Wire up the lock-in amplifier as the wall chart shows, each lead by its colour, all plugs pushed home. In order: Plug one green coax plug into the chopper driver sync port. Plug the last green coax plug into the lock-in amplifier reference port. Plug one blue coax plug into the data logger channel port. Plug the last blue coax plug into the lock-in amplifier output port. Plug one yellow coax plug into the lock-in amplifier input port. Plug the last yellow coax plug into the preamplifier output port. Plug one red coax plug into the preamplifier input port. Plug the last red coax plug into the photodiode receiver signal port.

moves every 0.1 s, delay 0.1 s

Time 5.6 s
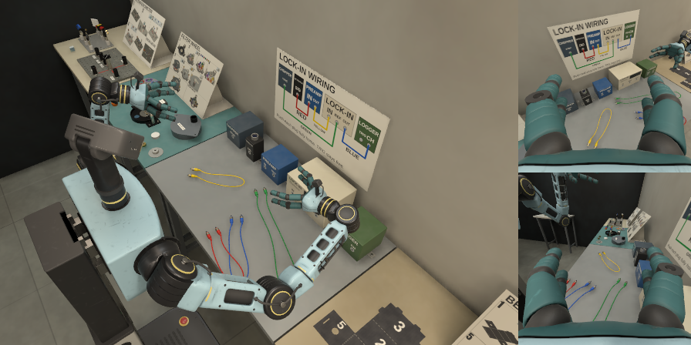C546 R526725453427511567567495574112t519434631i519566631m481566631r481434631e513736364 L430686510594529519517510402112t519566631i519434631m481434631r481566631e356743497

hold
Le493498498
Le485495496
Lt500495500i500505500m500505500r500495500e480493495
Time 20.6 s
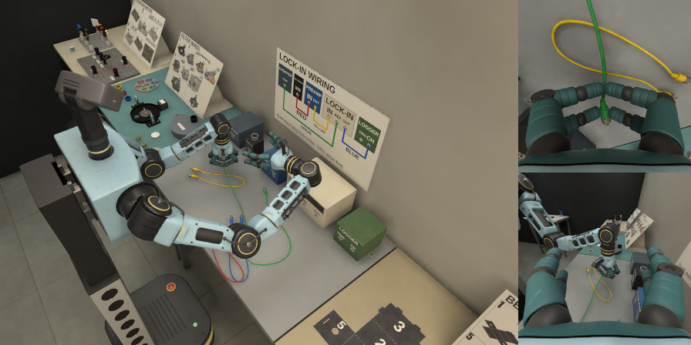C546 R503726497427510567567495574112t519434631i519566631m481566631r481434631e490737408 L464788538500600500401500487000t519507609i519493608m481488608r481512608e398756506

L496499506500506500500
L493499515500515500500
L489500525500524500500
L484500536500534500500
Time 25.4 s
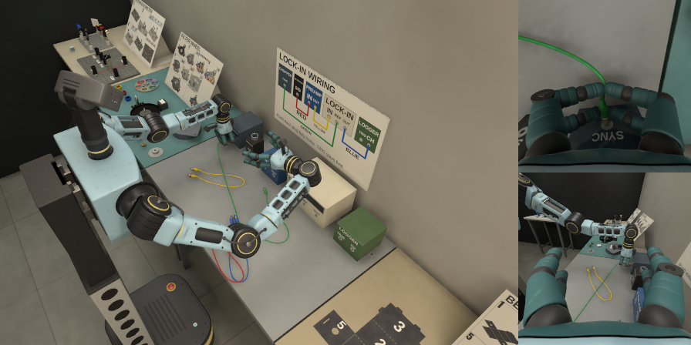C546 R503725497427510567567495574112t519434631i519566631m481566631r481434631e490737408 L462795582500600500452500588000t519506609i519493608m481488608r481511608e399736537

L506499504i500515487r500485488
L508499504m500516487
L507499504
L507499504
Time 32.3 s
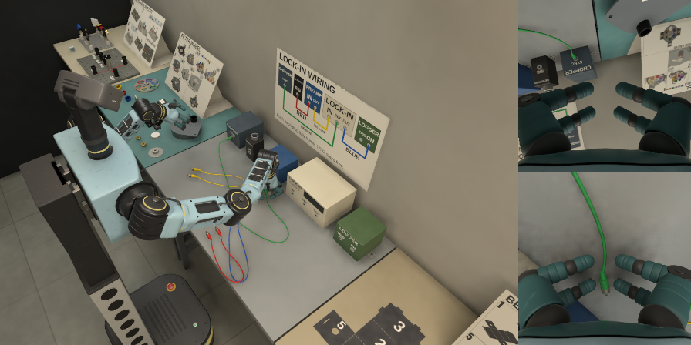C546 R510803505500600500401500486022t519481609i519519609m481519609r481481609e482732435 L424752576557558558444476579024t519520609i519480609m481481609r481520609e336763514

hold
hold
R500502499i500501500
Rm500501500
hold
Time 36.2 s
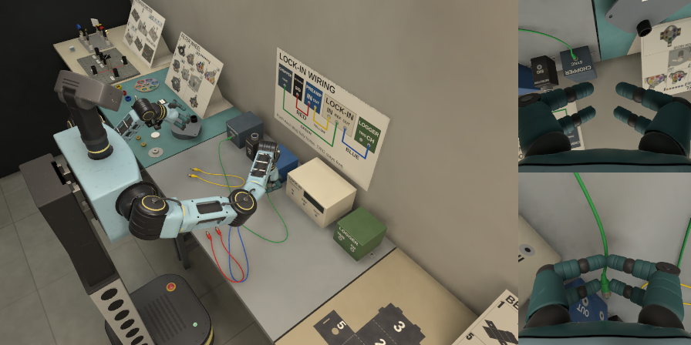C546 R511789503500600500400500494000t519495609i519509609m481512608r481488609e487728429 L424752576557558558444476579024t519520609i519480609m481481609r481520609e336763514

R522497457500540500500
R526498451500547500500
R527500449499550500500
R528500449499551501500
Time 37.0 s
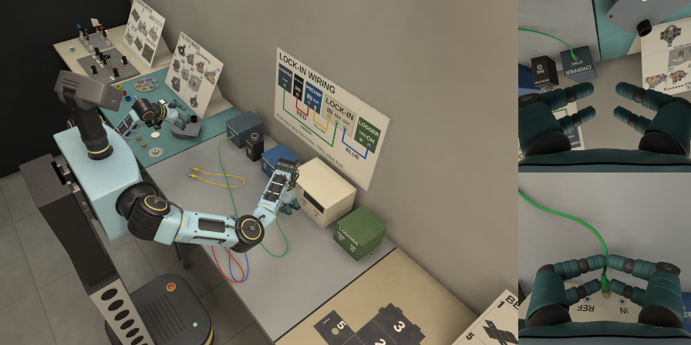C546 R527789476500600500438499578000t519495609i519509609m481512608r481488609e492731408 L424752575557558558444476579024t519520609i519480609m481481609r481520609e336763514

R520516492499516500500
R514516500499508500500
R509512503
R505507502
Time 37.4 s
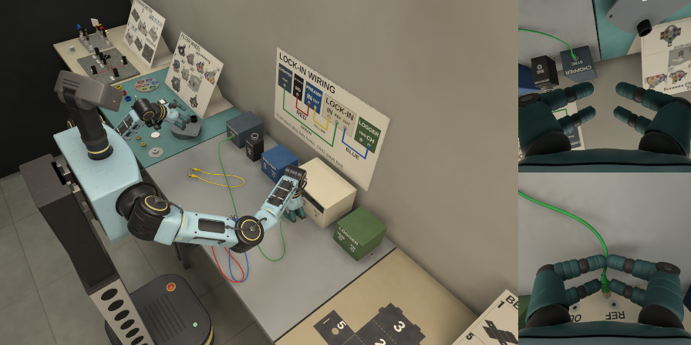C546 R533793474499600499450500586000t519495609i519509609m481512608r481488609e492732410 L424752575557558558444476579024t519520609i519480609m481481609r481520609e337763514

R502503501
hold
hold
hold
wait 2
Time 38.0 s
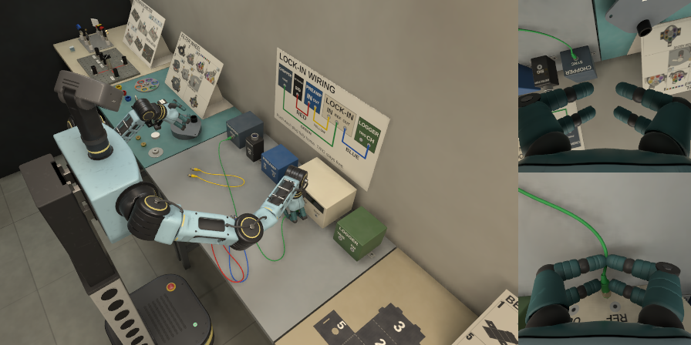C546 R534794475499600500450500587000t519495609i519509609m481512608r481488609e492732412 L424752575557558558444476579024t519520609i519480609m481481609r481520609e336763514

R499499500
R500499501
R501499504
R502499507
R502499509
R502499509
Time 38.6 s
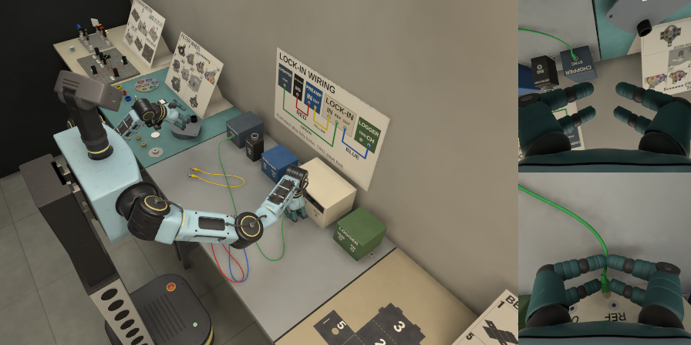C546 R534794476499600500450500587000t519495609i519509609m481512608r481488609e491731414 L424752575557558558444476579024t519520609i519480609m481481609r481520609e336763514

R502499508
R502499506501500499500
R503499504
R504499504
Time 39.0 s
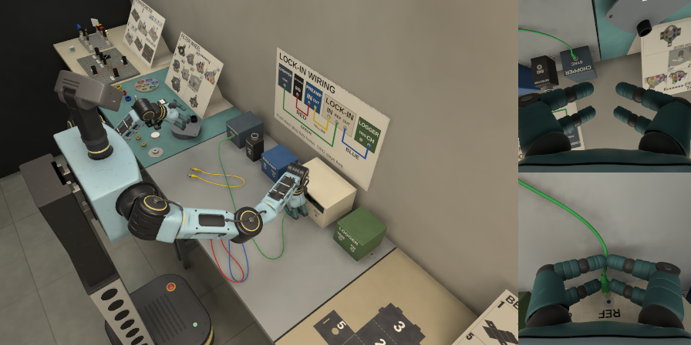C546 R535794479500600500450500587000t519495609i519509609m481512608r481488609e491731417 L424752575557558558444476579024t519520609i519480609m481481609r481520609e336763514

R504499503
R503499503
R502499501
R501499501
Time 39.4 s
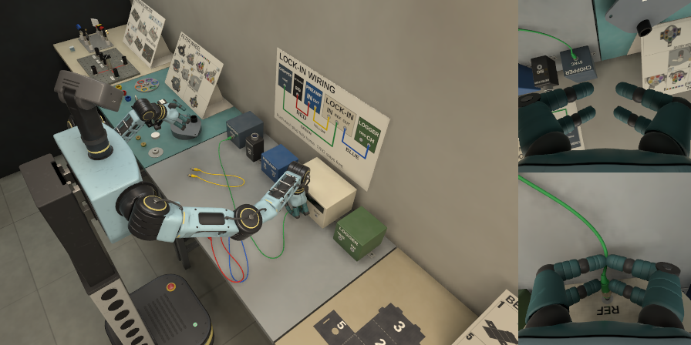C546 R536794480500600500450500587000t519495609i519509609m481512608r481488609e491730419 L424752575557558558444476579024t519520609i519480609m481481609r481520609e336763514

hold
hold
hold
hold
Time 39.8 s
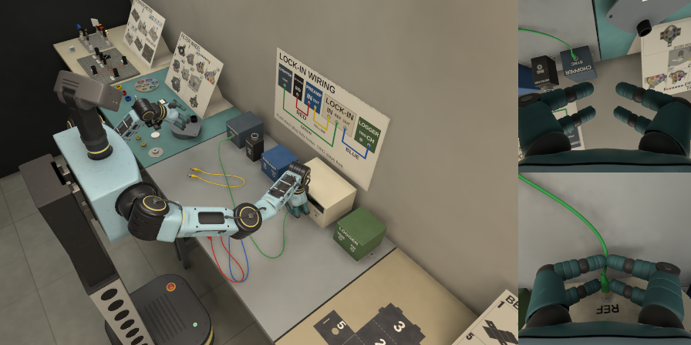C546 R537794480500600500450500587000t519495609i519509609m481512608r481488609e491730420 L424752575557558558444476579024t519520609i519480609m481481609r481520609e337763514

Rt500505496i500491494m500493496r500508495
R501499500t500509493i500486489m500487491r500513490
R503499502t500511490i500483485m500484487r500516486
R504499503i500483485
R506499504r500516487
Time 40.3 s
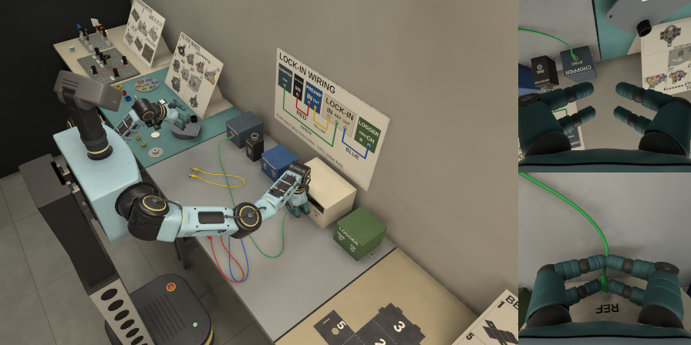C546 R537794481500600500450500587000t519496608i519508608m481510608r481489608e490729421 L424752575557558558444476579024t519520609i519480609m481481609r481520609e337763514

R507500504
R507500504m500486488
R506500504
R505500503
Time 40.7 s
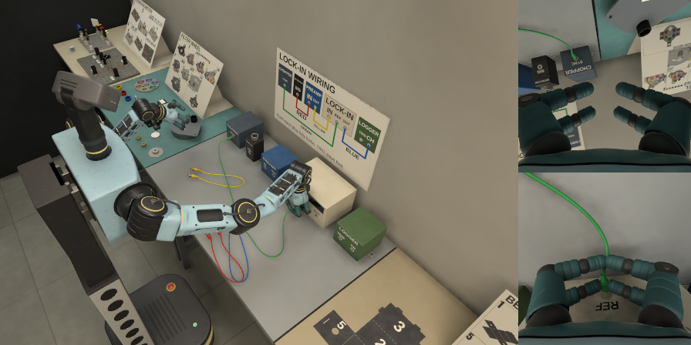C546 R538794482500600500450500587000t519496608i519507608m481510607r481489608e490728424 L424752575557558558444476579024t519520609i519480609m481481609r481520609e337763514

hold
hold
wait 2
R502499501
R500499500
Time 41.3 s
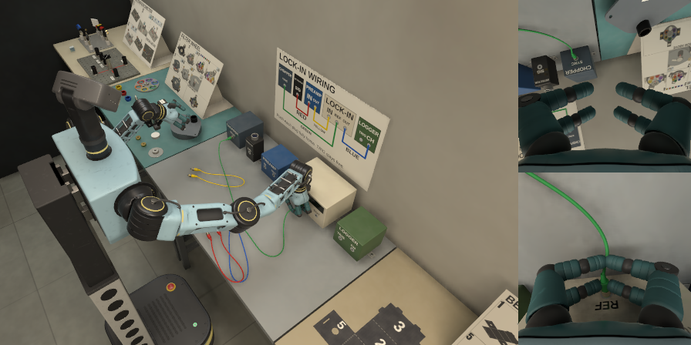C546 R539794482500600500450500587000t519496608i519507608m481510607r481489608e490728424 L424752575557558558444476579024t519520609i519480609m481481609r481520609e337763514

R499499499
R497499498
hold
hold
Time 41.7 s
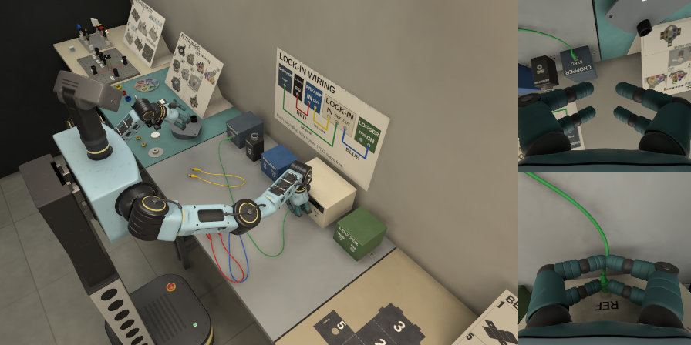C546 R538794482500600500450500587000t519496608i519507608m481510607r481489608e490729422 L424752576557558558444476579024t519520609i519480609m481481609r481520609e337763514

hold
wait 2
Rt500508492i500486488m500488490r500514489
Rt500499497i500496495m500495496r500506495
Rt500489500i500508499m500505500r500495500
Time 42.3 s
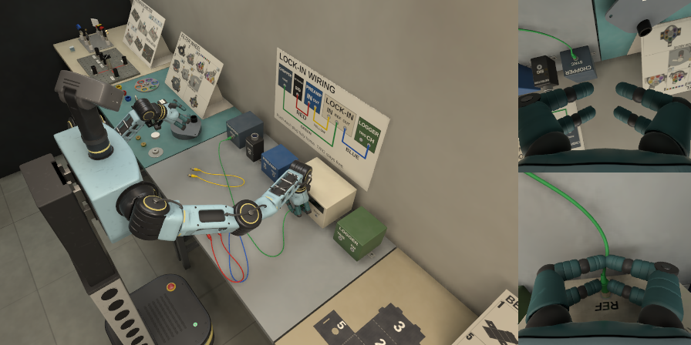C546 R538794482500600500450500587000t519495608i519507608m481511608r481489608e490729422 L424752576557558558444476579024t519520609i519480609m481481609r481520609e336763514

Rt500485501i500512501m500509502r500492501
Rt500486502i500514502m500509502r500491501
Rt500493501i500508502
Rm500503500r500497500
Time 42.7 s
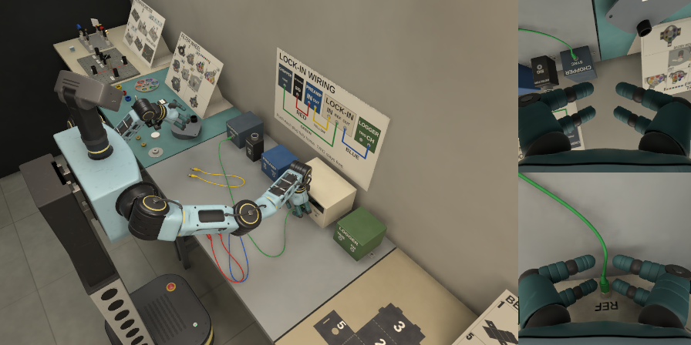C546 R538794481500600500450500587023t519480609i519520609m481519609r481480609e490729422 L424752575557558558444476579024t519520609i519480609m481481609r481520609e336763514

hold
Rr500501500
Rm500499500
hold
R500499499
R499498499
R498496499
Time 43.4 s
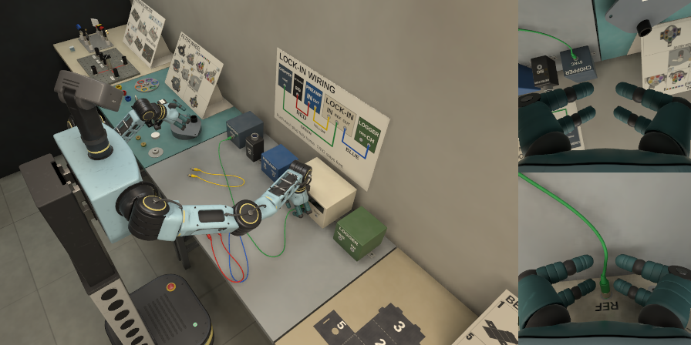C546 R538794481500600500450500587024t519480609i519520609m481519609r481480609e490729422 L424752575557558558444476579024t519520609i519480609m481481609r481520609e336763514

R497491498
R496486497501500499500
R496481496503500496500e506499477
R495475495507500490500e508501461
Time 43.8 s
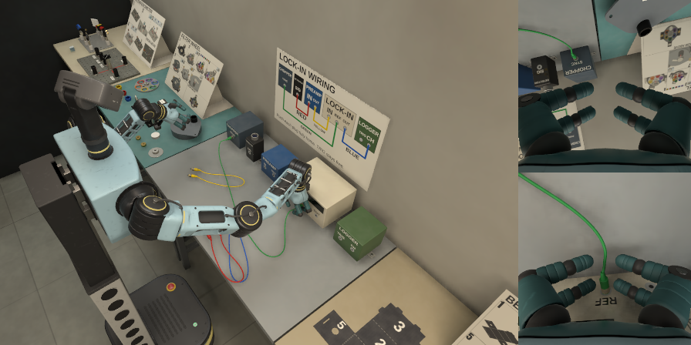C546 R537791481501600501450500587024t519480609i519520609m481519609r481480609e491729419 L424752576557558558444476579024t519520609i519480609m481481609r481520609e336763514

R492473495512498482500
R488473494517495475500
R481476494521491469500
R474478494523487464500
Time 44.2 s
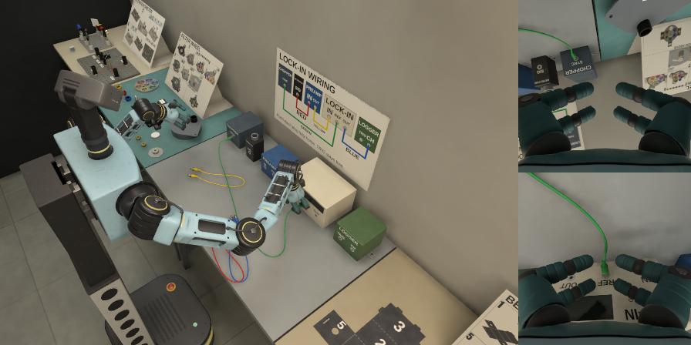C546 R535782480528594520445499584024t519480609i519520609m481519609r481480609e493731400 L424752575557558558444476579024t519520609i519480609m481481609r481520609e336763513

R466481494522483461500
R459483494520480461500
R453485494516478463500
R448487493510477468500
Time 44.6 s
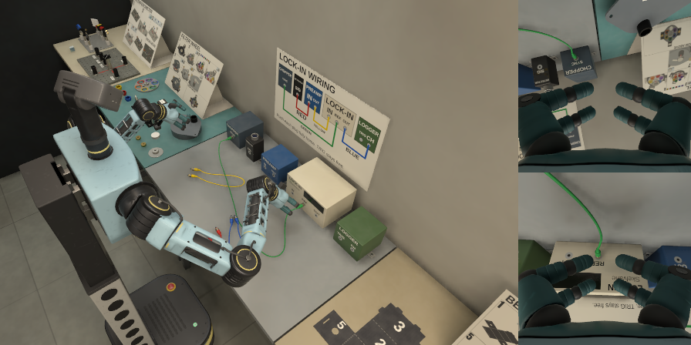C546 R526777478554573542433507574024t519480609i519520609m481519609r481480609e489732379 L424752575557558558444476579024t519520609i519480609m481481609r481520609e336763514

R445490492503476474500
R444494491496477482500
R443498490488477491500
R443502488480477500500
